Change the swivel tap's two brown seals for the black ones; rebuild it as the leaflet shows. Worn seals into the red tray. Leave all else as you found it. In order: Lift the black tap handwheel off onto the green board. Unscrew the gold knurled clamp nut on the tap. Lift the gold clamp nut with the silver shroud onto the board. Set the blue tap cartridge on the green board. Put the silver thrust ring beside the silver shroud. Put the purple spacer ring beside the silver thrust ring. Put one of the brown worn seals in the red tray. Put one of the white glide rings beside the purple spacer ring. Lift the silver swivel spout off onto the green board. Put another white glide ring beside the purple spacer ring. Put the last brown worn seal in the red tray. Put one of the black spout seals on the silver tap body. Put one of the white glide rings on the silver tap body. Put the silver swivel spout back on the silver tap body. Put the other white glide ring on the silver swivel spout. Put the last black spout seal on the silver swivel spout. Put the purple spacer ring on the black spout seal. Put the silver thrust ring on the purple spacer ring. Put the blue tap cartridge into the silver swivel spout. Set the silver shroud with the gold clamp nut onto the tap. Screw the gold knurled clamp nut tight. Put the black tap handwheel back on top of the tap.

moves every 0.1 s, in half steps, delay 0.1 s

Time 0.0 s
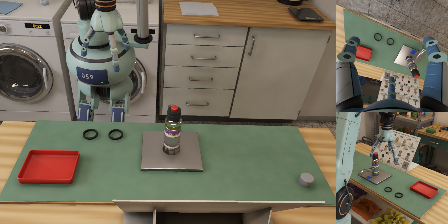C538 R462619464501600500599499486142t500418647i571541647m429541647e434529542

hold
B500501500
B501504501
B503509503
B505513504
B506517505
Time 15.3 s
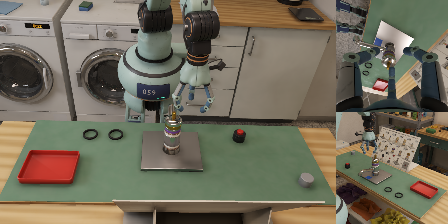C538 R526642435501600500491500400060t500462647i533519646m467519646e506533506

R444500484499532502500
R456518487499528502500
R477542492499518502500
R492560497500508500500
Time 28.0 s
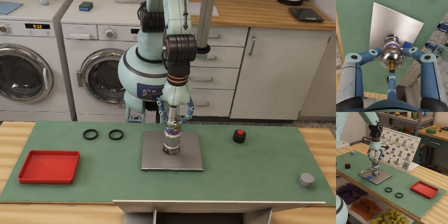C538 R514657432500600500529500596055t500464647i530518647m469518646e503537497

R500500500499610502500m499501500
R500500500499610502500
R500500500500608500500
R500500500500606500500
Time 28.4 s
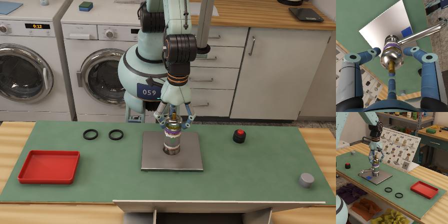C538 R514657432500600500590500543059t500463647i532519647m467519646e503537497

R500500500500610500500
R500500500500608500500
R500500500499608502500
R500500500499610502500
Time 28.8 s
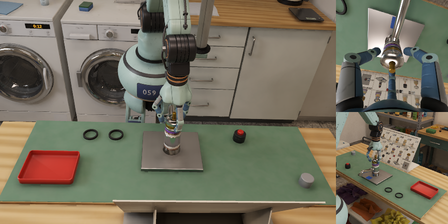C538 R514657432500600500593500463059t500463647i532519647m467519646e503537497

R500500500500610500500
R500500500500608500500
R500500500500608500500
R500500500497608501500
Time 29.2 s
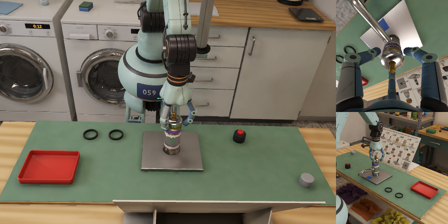C538 R514657432500600500535500406059t500463647i532519647m467519646e503537497

R500500500497610501500
R500500500500608500500
R500500500500608500500
R500500500500608500500
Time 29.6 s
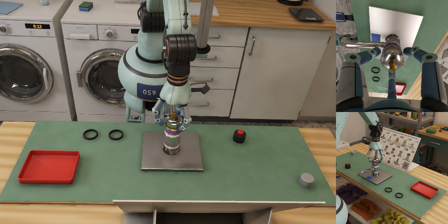C538 R514657432500600500454500411059t500463647i532519647m467519646e503537497

R500500500499608502500
R500500500499608502500
R500500500498608499500
R500500500498608499500
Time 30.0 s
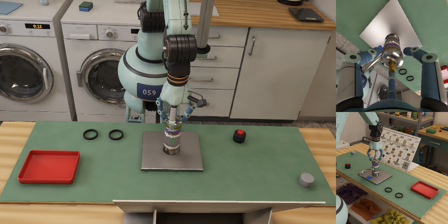C538 R514657432500600500403500474059t500463647i532519647m467519646e503538497

R500500500499608502500
R500500500499608502500
R500500500500608500500
R500500500500610500500
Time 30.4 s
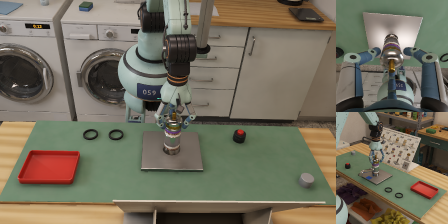C538 R514657432500600500416500554059t500463647i532519647m467519646e503537497

R500500500499600502500
R500500500499562502500
R502500501500522500500
hold
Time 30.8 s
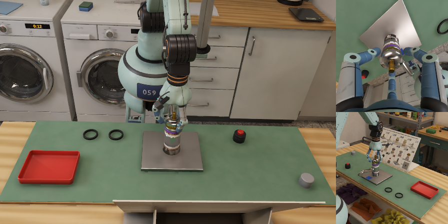C538 R514657432500600500459500591059t500463647i532519647m467519646e503537497

R500500500
hold
hold
R500502500
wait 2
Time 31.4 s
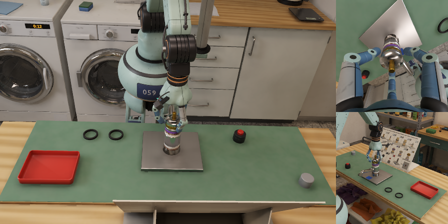C538 R514657432500600500460500592059t500463647i532519647m467519646e503537497

hold
Rt500505500i496497500m504498500
hold
R500500500500498500500t500505500i496497500m504498500
R500500500500490500500t500505500i495497500m504498500
R500500500500452500500t500501500i495497500m504498500
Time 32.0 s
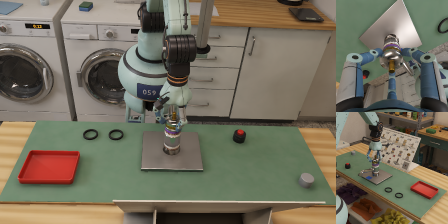C538 R514657432500600500459500591051t500467647i529517647m471517646e503538497

R500500500500412500500i498499500m504498500
R500500500500394500500t500505498i496497498m504498498
R500500500501392498500t500512496i489492495m511494496
R500500500501392498500t500517494i481488491m518490492
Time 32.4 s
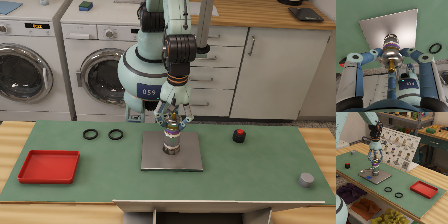C538 R514657432500600500417500555047t500468647i527516647m473515647e503537497

R500500500500392500500t500517494i480487491m519490492
R500498500500390500500
R500498500503390499500
R500498500503392499500
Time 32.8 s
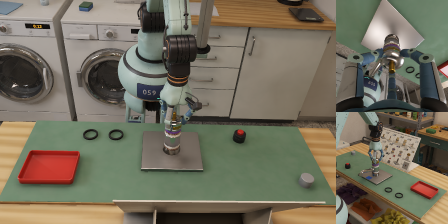C538 R514657432500600500401500486045t500470646i526516646m474515646e503537497

R499498502500390500500
R499498502500390500500
R500498500501390498500
R498498499503392499500
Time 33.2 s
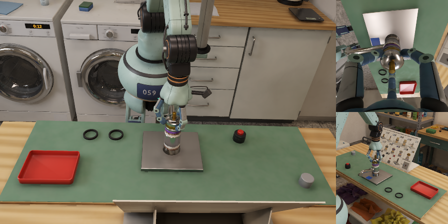C538 R514657432500600500453500412045t500470646i526516646m474515646e503537497

R499498502500390500500
R500498500500392500500
R500498500502392501500
R500498500502390501500
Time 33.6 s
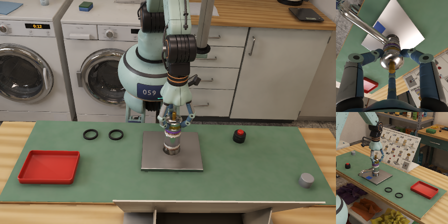C538 R514657432500600500533500405045t500470646i526516646m474515646e503537497

R499498502501390498500
R497498501501390498500i482487491
R498498499502392501500
R500498500502392501500
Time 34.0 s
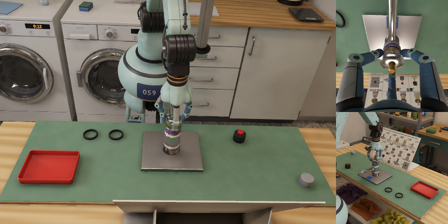C538 R514657432501600500592499461045t500470646i526516646m474515646e503537497

R500498500500390500500
R499498502500390500500
R499498502500392500500
R500498500500390500500
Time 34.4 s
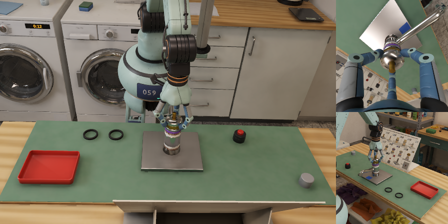C538 R514657432500600500591500542044t500470646i526515646m474515646e503537497

R498498499500392500500
R498498499502390501500
R500498500502398501500
R499498502500436500500
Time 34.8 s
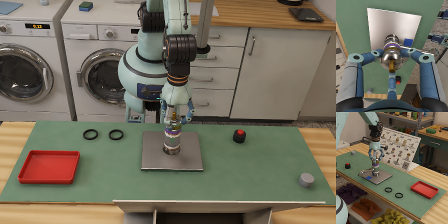C538 R514657432500600500530500595044t500470646i526516646m474515646e503537497

R497498501500478500500
hold
hold
Rt500512496i486489494m514492495
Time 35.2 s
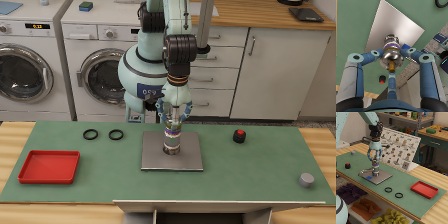C538 R514657432500600500502500600044t500470646i526515646m474515646e503537497

R500498500500502500500t500504499i495496499m505497499
R500498500500506500500t500499500i501501500m499500500
R498500499500516500500t500497500i503502500m497502500
R498500499500552500500t500495500i504503500m496502500
R500500500500588500500t500494500i505503500m495502500
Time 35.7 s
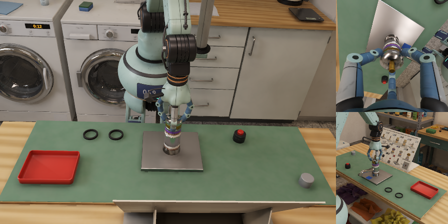C538 R514657432500600500513500599050t500467647i528517647m471517646e503537497

R500500500499604502500t500496500m496502500
R500500500499608502500i502501500m498501500
R502500501500610500500
R500500500500608500500
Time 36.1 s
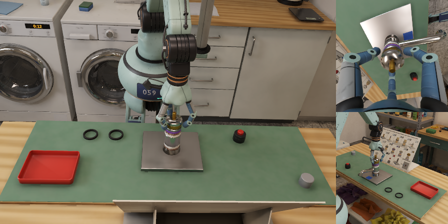C538 R514657432500600500579500561059t500462647i532519647m467519646e503537497

R500500500499608502500
R500500500499610502500
R500500500500610500500
R500500500500608500500
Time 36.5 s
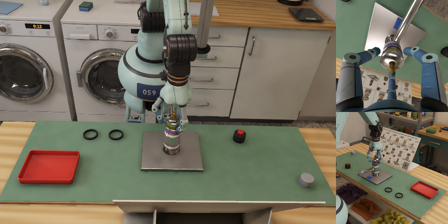C538 R514657432500600500598500482059t500462647i532519647m467519646e503537497

R500500500499608502500
R500500500499608502500
R500500500498610499500
R500500500498610499500
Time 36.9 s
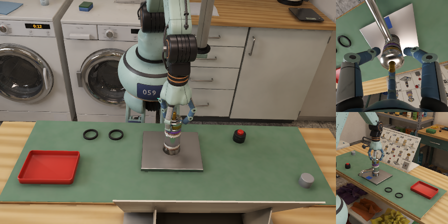C538 R514657432500600500554500416059t500462647i532519647m467519646e503537497

R500500500500608500500
R500500500500608500500
R500500500499610502500
R500500500499608502500
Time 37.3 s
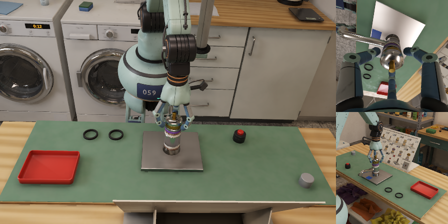C538 R514657432500600500474500403059t500462647i532519647m467519646e503537497

R500500500500608500500
R500500500498608499500
R500500500497608501500
R500500500499608502500
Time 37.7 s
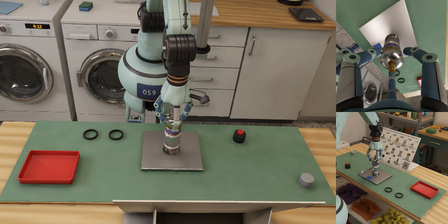C538 R514657432500600500411500455059t500462647i532519647m467519646e503537497

R500500500500608500500
R500500500500608500500
R499500502499608502500
R500500500499610502500
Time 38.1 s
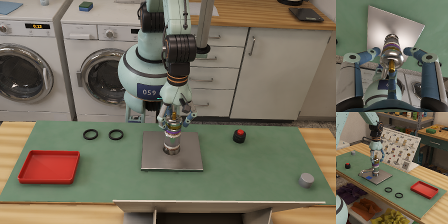C538 R514657432500600500406500535059t500462647i532519647m467519646e503537497

R500500500497608501500
R500500500498600499500
R500500500500562500500
R500500500
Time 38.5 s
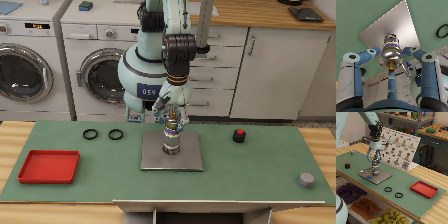C538 R514657432500600500456500590059t500462647i532519647m467519646e503537497

hold
R500500500500500500500
hold
Rt500505500i496497500m504498500
hold
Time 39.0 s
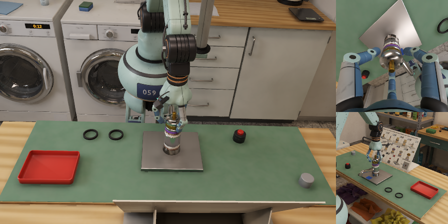C538 R514657432500600500460500591059t500462647i532519647m467519646e503537497

Rt500505500i496497500m504498500
R500500500500498500500t500505500i495497500m504498500
R500500500500490500500t500505500m504498500
R500500500500452500500t500499500i495497500m504497500
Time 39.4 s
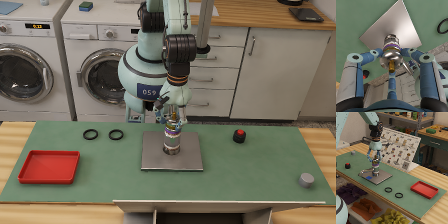C538 R514657432500600500458500591048t500468647i527516647m472516647e503537497

R500500500500412500500t500504498i495497498m505497498
R500500500500394500500t500510496i488493495m512493495
R500500500501392498500t500517494i482489491m519491492
R500500500503390499500t500517494i482488491m520491492
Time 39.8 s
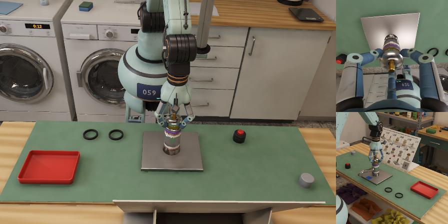C538 R514657431500600500412500547045t500469646i525515647m473515646e503537497

R499498502500392500500m519491492
R499498502500390500500
R499498502503390499500
R500498500503390499500
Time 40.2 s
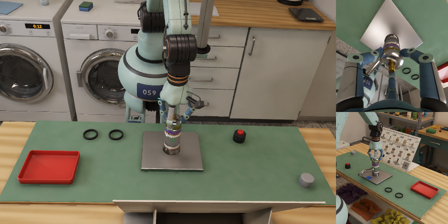C538 R514657431500600500406500466045t500469646i526515646m474515646e503537497

R499498502500390500500
R499498502500392500500
R499498502503392499500
R500498500503390499500
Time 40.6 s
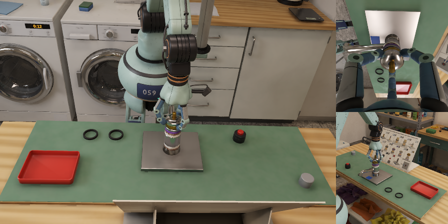C538 R514657432500600500462500407045t500470646i526515646m474516646e503537497

R500498500500392500500
R499498502500392500500
R497498501502392501500
R498498499503390499500
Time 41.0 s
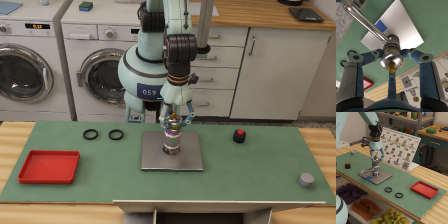C538 R514657432500600500543500409044t500470646i526515646m474516646e503537497

R500498500501390498500
R500498500500390500500
R500498500500390500500t500515495i481487492
R500498500502390501500
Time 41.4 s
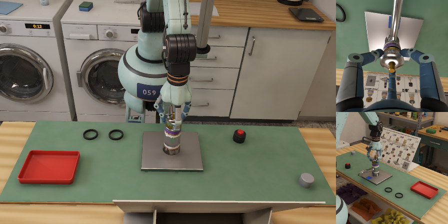C538 R514657432500600500596500471044t500470646i526515646m474516646e503537497

R500498500500392500500
R500498500500390500500
R498498499500390500500
R498498499500390500500
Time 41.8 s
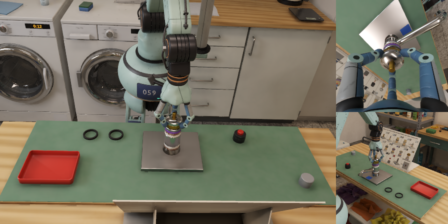C538 R514657432500600500586500551045t500470646i526515646m474516646e503537497

R500498500500390500500
R500498500502390501500
R500498500502398501500
R500500500501438498500
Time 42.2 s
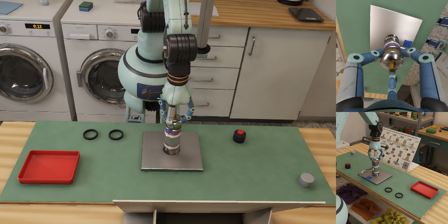C538 R514657432500600500521500598044t500470646i526515647m474516646e503537497

R499500502501478498500
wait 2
Rt500511496i486490494m513492495
Rt500504499i495497499m505497499
R500498500500504500500t500499500i501501500m499501500
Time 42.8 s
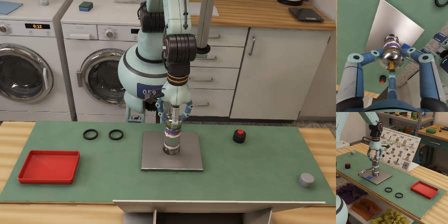C538 R514657432500600500502500600045t500470646i526515647m474515646e503537497

R500500500500516500500t500497500i503502500m497502500
R500500500499552502500t500496500i504503500m496502500
R498500499499588502500t500494500i505504500m494502500
R500500500500606500500t500496500i504502500m496502500
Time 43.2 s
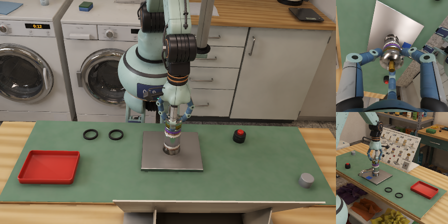C538 R514657432500600500521500598051t500466647i529516647m471517646e503537497

R500500500500610500500t500498500m498501500
R500500500499608502500
R500500500499608502500
R500500500498608499500
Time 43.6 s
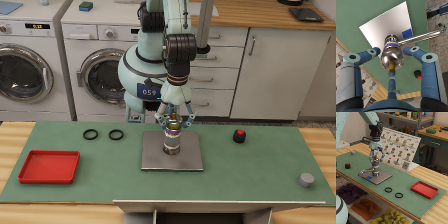C538 R514657432500600500586500552059t500462647i533518647m468519646e503537497

R500500500498608499500
R500500500500608500500
R500500500500608500500
R500500500499610502500
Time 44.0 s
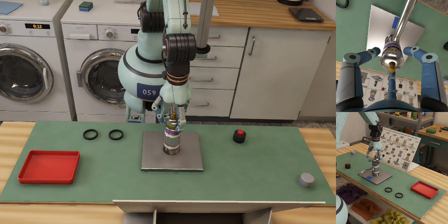C538 R514657432500600500598500482059t500462647i533518647m468519646e503537497

R500500500499608502500
R501500498500608500500
R500500500500610500500
R500500500500608500500
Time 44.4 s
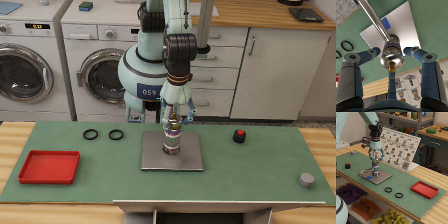C538 R514657432500600500544500410059t500462647i533518647m468519646e503537497

R500500500500608500500
R500500500499608502500
R500500500499608502500
R500500500498608499500
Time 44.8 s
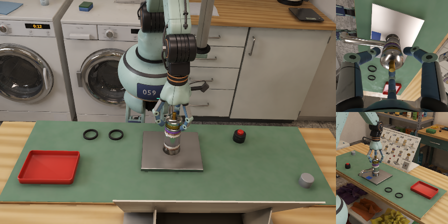C538 R514657432500600500463500407059t500462647i533518647m468519646e503537497

R500500500498608499500
R500500500499610502500
R500500500499608502500
R500500500500608500500
